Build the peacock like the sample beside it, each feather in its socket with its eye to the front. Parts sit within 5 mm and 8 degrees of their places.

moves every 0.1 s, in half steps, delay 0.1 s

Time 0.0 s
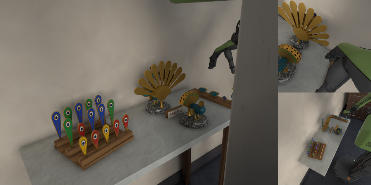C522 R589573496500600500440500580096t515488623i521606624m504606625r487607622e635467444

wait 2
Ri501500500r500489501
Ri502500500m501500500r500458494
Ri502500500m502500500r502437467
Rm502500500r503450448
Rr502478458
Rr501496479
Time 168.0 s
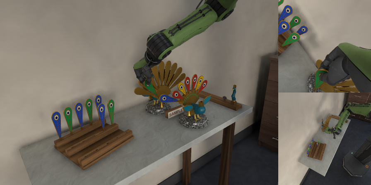C522 R506574468519591536431487571000t515539624i524553625m507554625r490537563e575504466

hold
R493500497
hold
hold
hold
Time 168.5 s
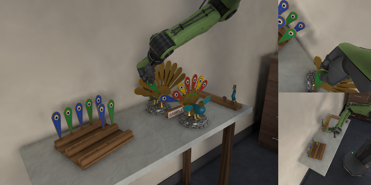C522 R505574468520591536432487572000t515539624i524553625m507554625r490537563e575504465

hold
hold
R508502501502504496500
R523506503503510493500
R540510502506518487500
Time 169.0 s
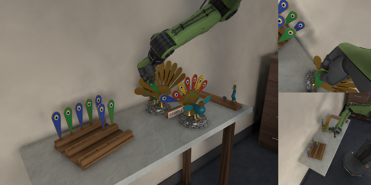C522 R507574469522591536433487573000t515539624i524553625m507554625r490537563e575505465

R549510502505522483500
R548512501505518485500
R540514502503514488500
R530516506501508492500
R518514508
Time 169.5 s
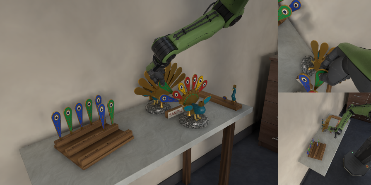C522 R519577469538586535443492582000t515539624i524553625m507554625r490537563e578510461

R508508506
R504502502
hold
hold
R504502502
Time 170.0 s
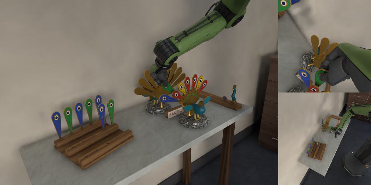C522 R521579470539585535443492582000t515539624i524553625m507554625r490537563e579510461

R505506504
R507508505
R507506505
R506504502
hold
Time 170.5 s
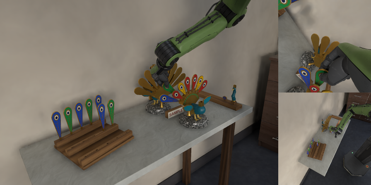C522 R522580472539585535443492582000t515539624i524553625m507554625r490537563e580509462

hold
hold
R504504502500502500500
R508508506
R509512508
R509510508
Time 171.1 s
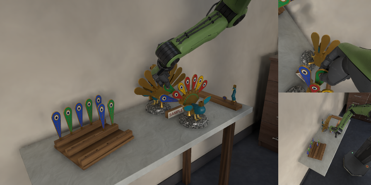C522 R523581472539585534444492583000t515539624i524553625m507554625r490537563e581509462

R507506503
hold
hold
hold
R498500499500500500500t500505499i499498499m500498499
Rt500501500i500499500m500499500
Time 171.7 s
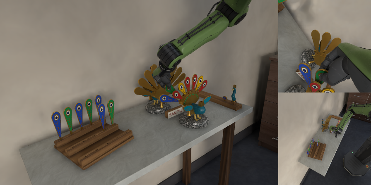C522 R524582473539585534444493583000t515539624i524553625m507554625r490537563e581509462

Rt500499500i500501500m500502500
R501500498t500497500i500503500m500503500
Rt500496500i500504500m500504500
R499498497t500494500i500507500m500506500r500501501
R492490494i500506500r500502502
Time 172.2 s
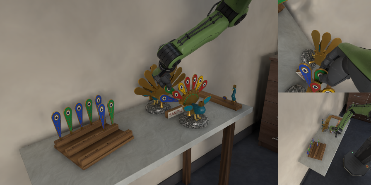C522 R524582473539585534444493583008t515535624i524557625m507558625r490537563e581509462

R481482488r500503502
R471472481502500501500r500502502
R459468478501500503500
R438474477497498507500r500501501
R418486477491496511500
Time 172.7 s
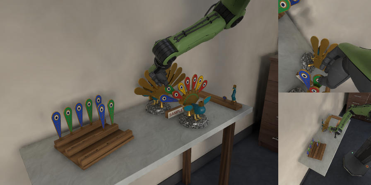C522 R517577469538586534444492583016t515531624i524562625m507562625r490540565e576512460

R402498479487492516500
R392504481484488521500
R387506484483488523500
R389506484485488524500
R389506484484486526500
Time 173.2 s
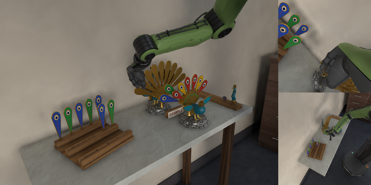C522 R489577463521594525439492579016t515531624i524562625m507562625r490540566e564521452

R390504483484486526500
R390506483484484526500
R394508482485484524500
R411520485487486520500
R433530488488488517500
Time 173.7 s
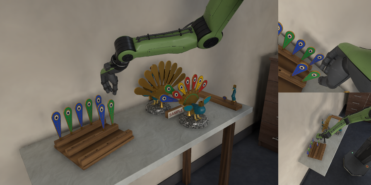C522 R460579458498599513431489572016t515531624i524562625m507562625r490540566e551526443

R463536495492492509500
R487532501
R499520502497498501500
hold
R502500501
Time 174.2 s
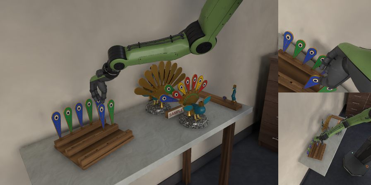C522 R453586457492599508428489569016t515531624i524562625m507562625r490540566e548528439

hold
R502500501
R502508501
R501518503498498499500
R501528503
R499532502498498499500
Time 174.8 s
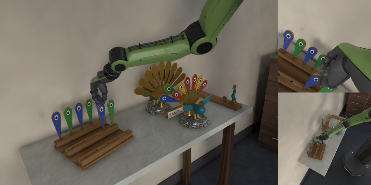C522 R453589457492599507428490568016t515531624i524562625m507562625r490540566e548528438

R500530500497498501500
R500524500497498501500
hold
R500504500
R500500500
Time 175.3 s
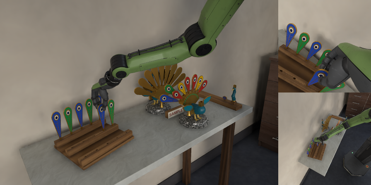C522 R453595457492600505427491568016t515531624i524562625m507562625r490540566e547529437

hold
Rt500504500i500497500m499496500
Rt500505500i500496500m499495500
Ri500496500m500495500
Rt500505500i500495500m500495500
Rt500504500i500496500m500495500
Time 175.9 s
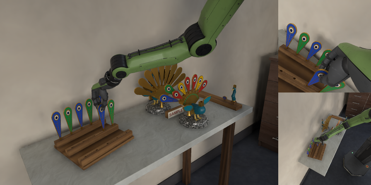C522 R453595457492600505427491568006t515536624i524558625m506557625r490540566e547529437

Rt500504500i500495500m500495500
Rt500501500i500495500m500498500
Rt500502499i500499500m500499499
Rt501507498i499499499m500497498r500500499
Rt502512496i499498498m500495497r500500497
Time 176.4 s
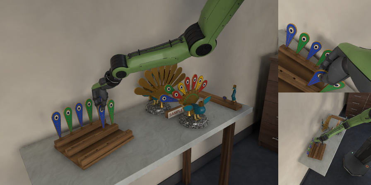C522 R453595457492600505427491568001t515538625i524554626m506554625r490540566e547529437

Ri499496498
Rt501510497r500500497
Rr500500497
hold
Rr500500497
Rm499494498r500498499
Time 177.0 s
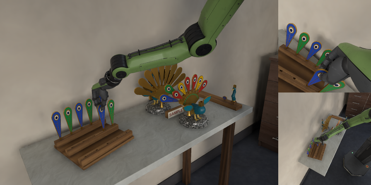C522 R453595457492600505427491568000t515539624i524555625m507554625r490540560e547529437

hold
hold
Rr500499500
Rm499495498r500499500
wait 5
R501488498
R500474496502502501500
R502464494
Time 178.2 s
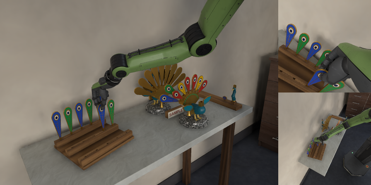C522 R453591457492599506427490568000t515539624i524554625m506553626r490538560e548529438

R505462493502502501500
R509454493504504502500
R518444493506504501500
R544438495511504494500
R574440500516506487500
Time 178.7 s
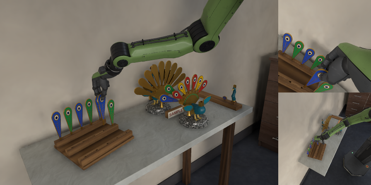C522 R458579456493599511429487569000t515539624i524554625m506553626r490538560e553526444

R598460510519506478500
R611482520522504470500
R612498527523502467500
R611502531521502466500
R601496524520502469500
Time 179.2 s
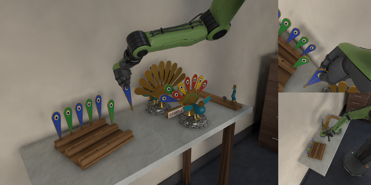C522 R489573463519593531429491569000t515539624i524554625m506553626r490538560e566517456

R585488515518502473500
R562484507513502480500
R540486502510500487500
R520492500505500493500
hold
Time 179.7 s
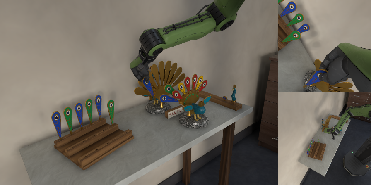C522 R501570465530587540428493569000t515539624i524554625m506553626r490538560e571512460

hold
hold
hold
hold
B500500495
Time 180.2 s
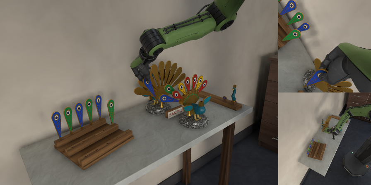C522 R502570465530587539428494569000t515539624i524554625m506553626r490538560e571512460

B500500481
R502500501 B500500462
B500500450
R506500502 B500500452
B500500465
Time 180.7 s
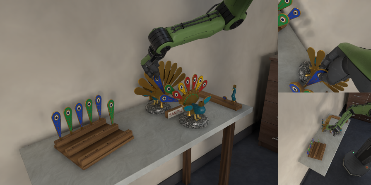C522 R517570477535587535437494578000t515539624i524554625m506553626r490538560e584512463

R499498497
R493498495
hold
R498500499
hold
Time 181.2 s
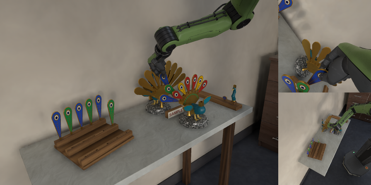C522 R519570478536587534439494579000t515539624i524554625m506553626r490538560e587512463

hold
hold
hold
R499498497
R503488497503498499500
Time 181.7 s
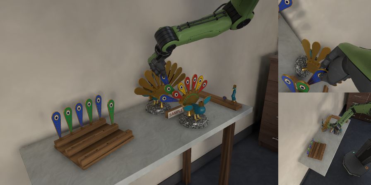C522 R519570478536587534439494579000t515539624i524554625m506553626r490538560e587512463

R511478494505496498500
R525470487507494494500
R535472480506494492500
R535496485502496490500
R529520493498500490500
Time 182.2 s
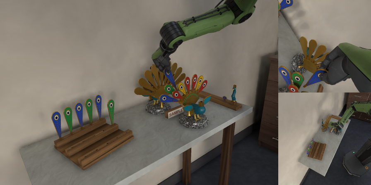C522 R526566475539583539435495576000t515539624i524554625m506553626r490538560e590507466

R522528501496502494500
R514522504
R505512504498500499500
hold
hold
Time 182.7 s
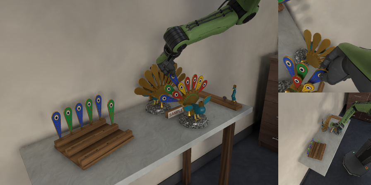C522 R529570476541583538436497577000t515539624i524554625m506553626r490538560e592508465

R501500498
hold
R502504501
R505508504
R507510505
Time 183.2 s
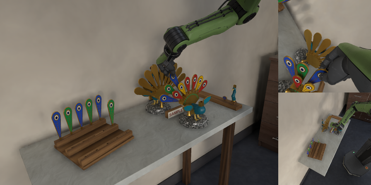C522 R529571476541583537436497577000t515539624i524554625m506553626r490538560e592508465

R505508504
R503506503
R502502501500500500500
hold
hold
R498500499
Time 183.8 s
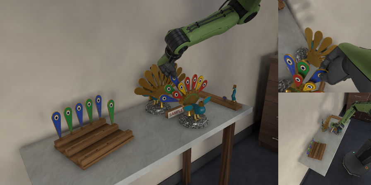C522 R530572477541583537436498577000t515539624i524554625m506553626r490538560e593508465

hold
R502506501
R505512504498498499500
R508514506
R507512505
R505508504
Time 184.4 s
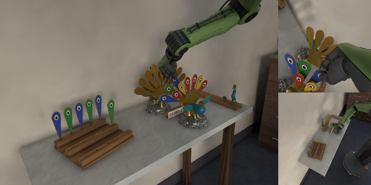C522 R531574478541583537435499576000t515539624i524554625m506553626r490538560e593507465

hold
hold
R500500500t501507498i499497499m500496498r500499501
Rt500502499i500499499m500499499r500499500
R498502499t500499500i500501500m500501500r500501500
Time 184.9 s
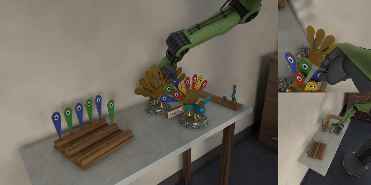C522 R531575478541583537435499576001t515539624i524555625m506554626r490537560e594507465

Rt500498500i500502500m500502500r500501499
R500500500500500500500t500497500i500504500m500503500
R501498498t500496500i500505500m500504500
R493486495502500501500t500494500i500506500m500508500r500501503
R485474489r500501504
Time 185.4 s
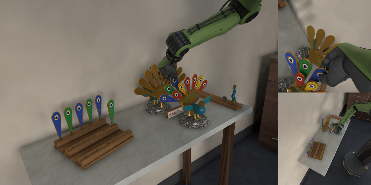C522 R531574478541583537435499576011t515534625i524560625m506559626r490538560e593508465

R471462485504502502500m500504500r500501504
R461458483503502503500r500502503
R445472487499500508500r500501503
R432490492493500512500r500501502
R424506495491498516500
